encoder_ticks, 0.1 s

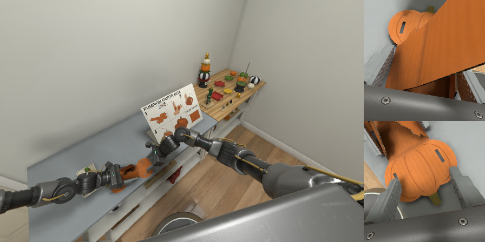R joints 41 8 -58 79 -59 -23 -143, 474 97 42, 2 67 -75, 100 -3 0, 67. L joints 60 50 -121 96 10 13 -129, 448 191 19, 25 -81 -53, -96 -29 -1, 80. Torso joints 801. Base. Camera 128 -17 718, 67 -16 -72, -23 -97 0
2517,2137,1384,2946,1371,1781,425,67,2731,2621,673,3141,2158,2193,581,80,801,0,0,2048

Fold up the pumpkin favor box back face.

2499,2195,1400,3013,1366,1776,456,72,2775,2599,661,3106,2107,2273,569,79,801,0,0,2048
